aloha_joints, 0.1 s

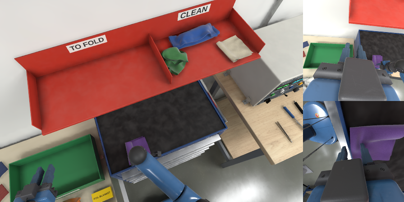R joints -28 16 85 -1 -99 -62, 491 -1 14, 4 0 -100, 100 0 4, 42. L joints 22 12 143 26 -100 -12, 525 296 357, 84 -12 -53, -14 -99 0, 24. Torso joints 844. Base. Camera 336 -20 991, 42 -15 -90, -37 -93 -2
[0.389, 0.217, 2.495, 0.447, -1.747, -0.218, 0.26, -0.491, 0.286, 1.482, -0.019, -1.734, -1.087, 0.44, 0.844, 0.000, 0.000, 0.000]

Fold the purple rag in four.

[0.389, 0.217, 2.496, 0.448, -1.749, -0.217, 0.26, -0.485, 0.307, 1.500, -0.018, -1.781, -1.093, 0.44, 0.844, 0.000, 0.000, 0.000]
